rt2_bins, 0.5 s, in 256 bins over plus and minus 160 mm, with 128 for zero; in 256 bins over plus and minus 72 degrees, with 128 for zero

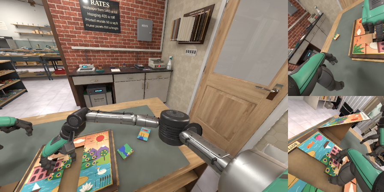R 463 175 35, 0 -1 -100, 0 100 -1, 52, tips 15 11 124, 24 79 125, 7 79 125, -10 42 57, -22 41 52. L 602 368 83, 0 0 -100, -64 77 1, 66, tips 15 -6 124, 24 -87 125, 6 -87 125, -10 -40 66, -22 -39 59. Base. Camera 147 -34 468, 82 -34 -47, -36 -93 5

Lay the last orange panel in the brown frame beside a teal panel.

0 128 130 133 144 128 128 86 128 121 128 128 136 128 128 135 128 128 128 128 128 128 128 128 128 128 128 128 128 79 128 128 128 128 128 128 128 128 128 128 128 128 128 128 128 128 128 128
